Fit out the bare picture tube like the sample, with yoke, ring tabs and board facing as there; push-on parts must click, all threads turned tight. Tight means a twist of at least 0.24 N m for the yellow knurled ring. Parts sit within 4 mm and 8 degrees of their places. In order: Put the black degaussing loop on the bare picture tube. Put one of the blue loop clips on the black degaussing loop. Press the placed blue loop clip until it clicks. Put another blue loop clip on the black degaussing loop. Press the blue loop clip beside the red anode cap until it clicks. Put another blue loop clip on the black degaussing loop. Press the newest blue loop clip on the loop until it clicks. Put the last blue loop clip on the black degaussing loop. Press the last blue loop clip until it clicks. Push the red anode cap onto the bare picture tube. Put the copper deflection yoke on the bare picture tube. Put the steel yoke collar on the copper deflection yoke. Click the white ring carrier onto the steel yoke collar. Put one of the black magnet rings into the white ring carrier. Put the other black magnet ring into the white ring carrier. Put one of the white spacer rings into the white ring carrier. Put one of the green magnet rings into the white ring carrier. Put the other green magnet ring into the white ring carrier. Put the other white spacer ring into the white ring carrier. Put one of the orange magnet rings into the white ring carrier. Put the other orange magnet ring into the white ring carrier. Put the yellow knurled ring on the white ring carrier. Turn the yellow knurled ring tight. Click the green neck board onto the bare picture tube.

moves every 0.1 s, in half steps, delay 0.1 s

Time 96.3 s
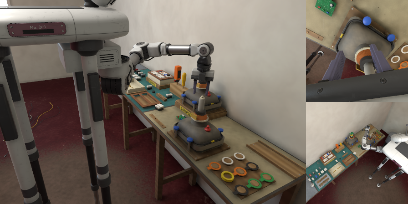C525 R565612519500600498595500470052e484567557

R513444607e480450494
R511448599e487462494
R509460576502502499500e497478495
R506474552
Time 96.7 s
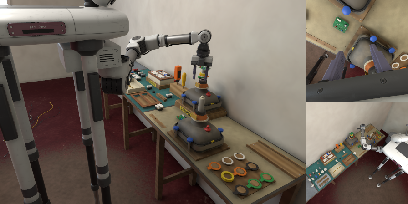C525 R567600542499600499596500470052e480559556

R504486526
hold
hold
R500502500
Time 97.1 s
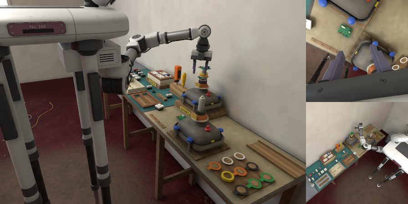C525 R567596549500600500595500469052e480557556

hold
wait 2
B500502500
B500505500
B501509500
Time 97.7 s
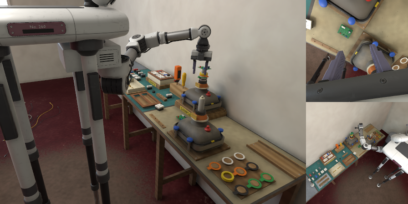C525 R567597549500600500595500470052e480557556

B501511500
B501514500
B501516500
B501519500
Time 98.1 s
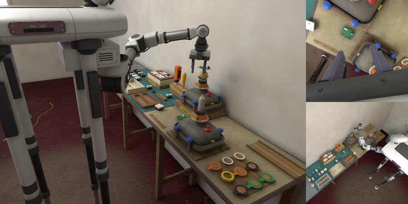C525 R566597553500600500595500470052e478557560

B501521500
B502523500
B502526500
B502528500
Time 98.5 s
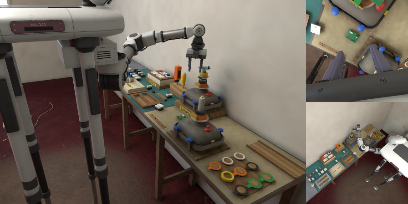C525 R562597561500600500595500470052e475557568

B502531500
B502533500
B502534500
B502536500
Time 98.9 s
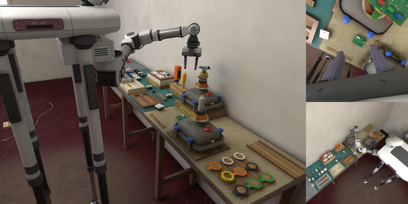C525 R557597573500600500595500470052e469557580

B503538500
B503539500
B503541500
B503542500
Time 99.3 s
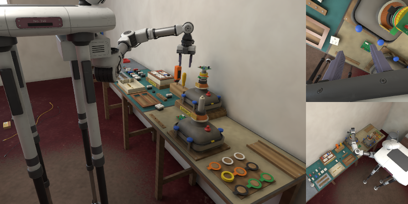C525 R551597588500600500595500470052e463557595

B503543500
B503544500
B503545500
B503546500
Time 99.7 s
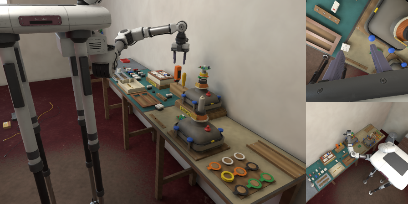C525 R544597605500600500595500470052e456557612

B503546500
B503547500
B503547500
B503547500
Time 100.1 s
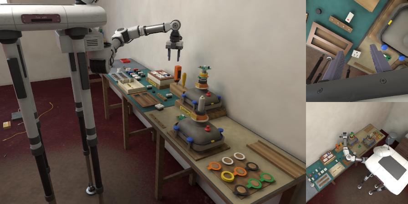C525 R536597623500600500595500470052e448557630

B503546500
B503546500
B503546500
B503545500
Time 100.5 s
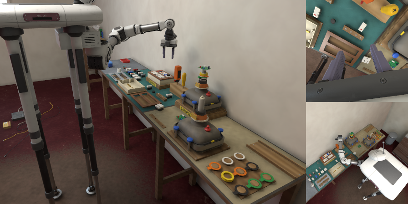C525 R528597641500600500595500470052e440557649

B503544500
B503543500
B503542500
B503541500
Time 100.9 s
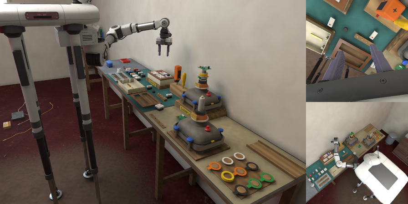C525 R520597659500600500595500470052e433557666

B503540500
B503538500
B502536500
B502534500
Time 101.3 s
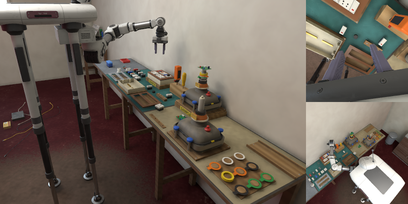C525 R514597675500600500595500470052e426557682

B502533500
B502531501
B502528500
B502526500
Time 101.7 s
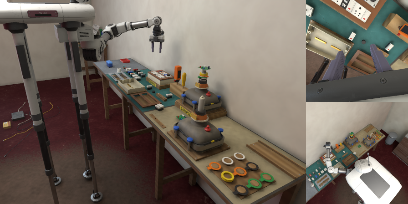C525 R509597686500600500595500470052e420557695

B502523500
B501521500
B501519500
B501516500
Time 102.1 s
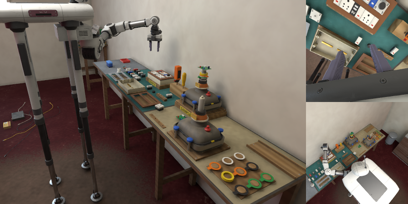C525 R504597697500600500595500470052e416557705

B501513500
B501511500
B501508500
B500505500
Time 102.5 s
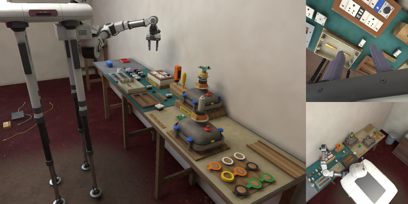C525 R502597703500600500595500470052e414557710

B500503500
hold
hold
hold
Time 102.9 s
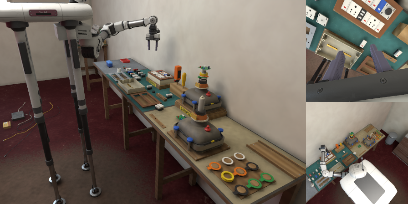C525 R501597704500600500595500470052e413557712

hold
R497484511
R493474527
R483502557502500499500
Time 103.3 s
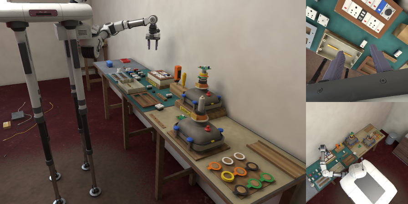C525 R501594706500600500595500470052e413557711

R475540583
R477564601503500498500
R484568605
R496570605504500500500
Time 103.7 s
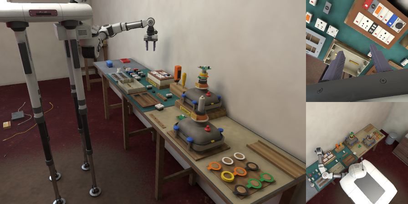C525 R496603724501600502595500470052e408560714

R512572605504500500500
R531572601505500497500
R542574596
R547582586504500500500
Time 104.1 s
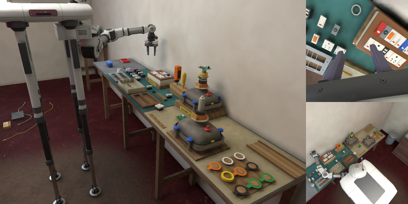C525 R499618746502600504595500469052e412569715

R547594574504500500500
R538608554
R523616535503500498500
R513616518
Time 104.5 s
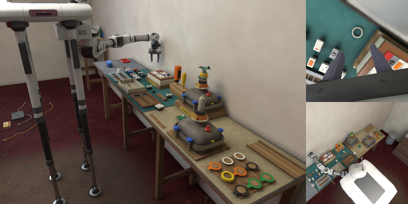C525 R507639760501600505595501469052e428579710

R506610506
R504586500
R502558499
R502528499
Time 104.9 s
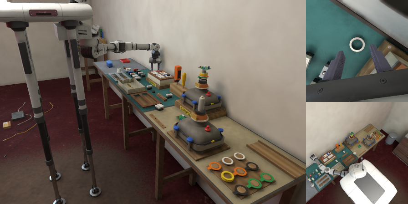C525 R508660762502600506595500469052e432590708

hold
hold
R500500500
R500502500
R499514498500498500500
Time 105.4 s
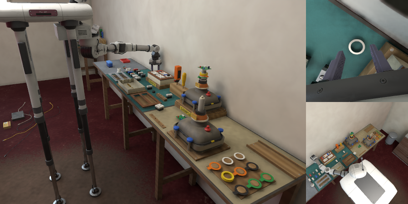C525 R508662762502600507595500469052e432592708

R498528497
R496536498
R497536499
R497534499
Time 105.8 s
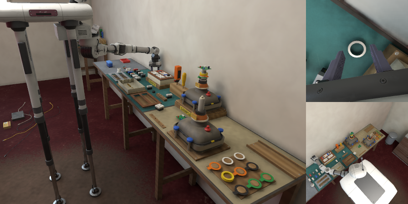C525 R507668761502600506595500470052e432595708

R500528500
R500514500
hold
hold
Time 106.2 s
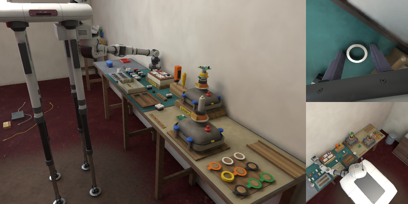C525 R507673761502600507595500470052e433598707

R500500500500500500475
hold
hold
hold
hold
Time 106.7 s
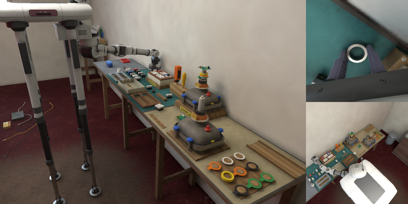C525 R507673761502600507595500470038e433598707

hold
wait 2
R500476500
R497448499
R492416498
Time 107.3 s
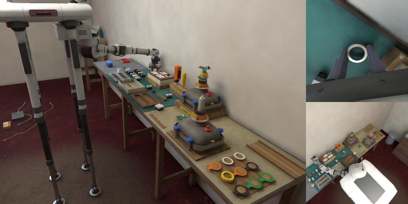C525 R507669761502600507595500470038e432597707

R486394492
R479380489
R476378487
R474376488
